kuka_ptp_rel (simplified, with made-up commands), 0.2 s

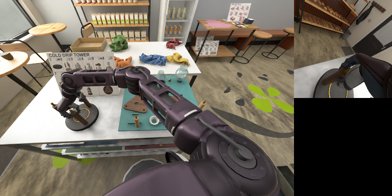R joints 83 0 -89 62 106 -58 -41, 503 174 957, 0 -1 -100, -11 99 -1, 19, tips 11 23 104, 20 55 105, 5 54 104, -8 34 53, -18 33 48. Torso joints 678. Base. Head -28 52. Camera 119 -37 1393, 55 -29 -78, -46 -89 0

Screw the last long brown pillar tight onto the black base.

PTP_REL {A1 4.00, A2 3.14, A3 -7.73, A4 11.58, A5 -13.86, A6 10.75, A7 33.66}
GRIP(3.6)
SET_thumb({thumb_x 0.7, thumb_y 1.8, thumb_z -0.7})
SET_index({index_x -0.3, index_y -3.3, index_z -0.8})
SET_middle({middle_x 0.0, middle_y -2.5, middle_z -0.8})
SET_little({little_x -0.2, little_y 0.0, little_z -0.9})
SET_torso({t1 3.7})
